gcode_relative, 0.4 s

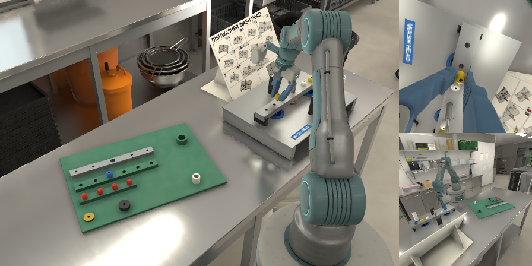R 637 -259 148, 12 5 -99, 93 33 13, 20. Base. Camera -420 552 1041, 70 -32 -64, -42 -91 1

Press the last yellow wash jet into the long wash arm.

G91 G1 X-3.5 Y11.5 Z-4.9 A0.0 B0.0 C0.0 S0.0
